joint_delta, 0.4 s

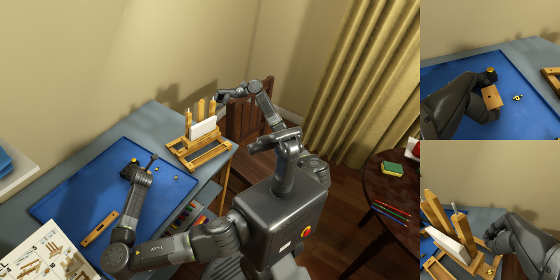R joints 68 29 -17 77 76 -81 18, 634 -177 197, -9 67 -74, 96 27 13, 0, tips 14 40 123, 24 49 125, 6 49 125, -10 41 60, -21 40 54. L joints 62 63 -58 111 48 -56 82, 564 253 38, 19 -46 -87, -93 -37 0, 50, tips 15 -13 124, 24 -78 125, 6 -78 125, -10 -41 60, -21 -40 54. Torso joints 195. Base. Camera -241 550 1137, 54 -44 -72, -58 -81 7

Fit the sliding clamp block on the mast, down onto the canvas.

Rt499502499i500500500m500499500r500500500l501499501 L519501508507518476493486t502470493i499515497m499516496r500499497l500499498 B500500500
